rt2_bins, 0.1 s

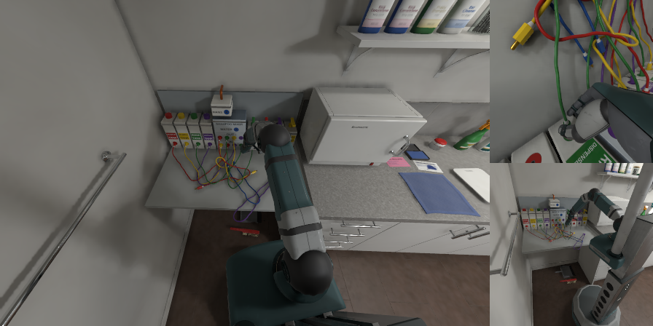R 767 -13 905, 51 -58 -64, 16 79 -59, 12, tips 15 28 124, 15 66 126, 6 44 74. Base. Head -10 49. Camera 17 160 1661, 64 -11 -76, -17 -99 0

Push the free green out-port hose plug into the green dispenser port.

0 128 128 127 128 128 128 227 128 130 128 129 125 128 128 128 128 128 128 128 128 128
